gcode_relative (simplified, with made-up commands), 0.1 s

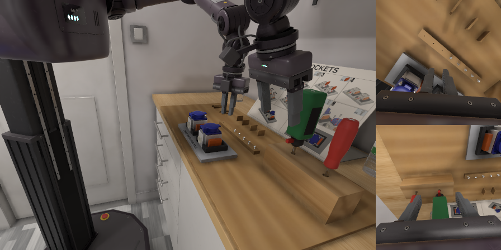R 628 -78 193, 30 16 -94, -49 87 0, 70. L 531 166 99, 1 -1 -100, 90 -44 1, 17. Base. Camera 512 -476 317, -17 90 -41, 98 21 5

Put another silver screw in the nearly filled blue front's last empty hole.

T2 G91 G1 X11.0 Y0.8 Z-10.3 A0.5 B0.3 C-8.3 S16.9
